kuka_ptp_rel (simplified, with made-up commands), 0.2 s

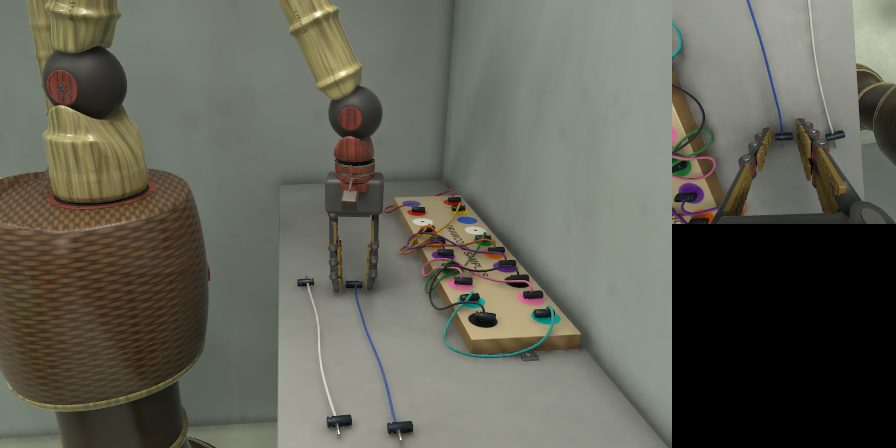R joints 34 9 44 101 0 25 -99, 409 -258 27, 0 0 -100, -90 44 0, 40. Torso joints 206. Base. Camera 56 -1056 475, 35 86 -37, 93 -37 0

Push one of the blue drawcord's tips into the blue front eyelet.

PTP_REL {A1 0.07, A2 -0.06, A3 0.01, A4 0.05, A5 -0.02, A6 -0.02, A7 -0.06}
GRIP(27.1)
